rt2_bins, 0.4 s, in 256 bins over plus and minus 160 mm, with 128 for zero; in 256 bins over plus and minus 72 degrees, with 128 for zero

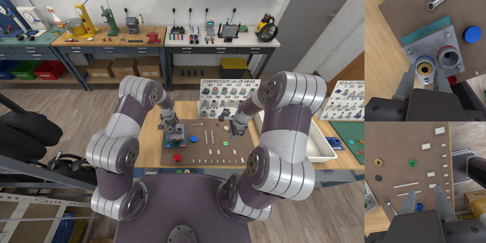R 377 -273 211, -1 1 -100, -100 1 1, 36. L 459 72 158, 1 -1 -100, -58 -81 1, 37. Base. Head 0 55. Camera 15 -1 861, 57 0 -82, 0 -100 0

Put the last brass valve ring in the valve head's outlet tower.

0 139 124 118 128 128 128 147 125 139 137 128 128 130 154 128 128 128 128 128
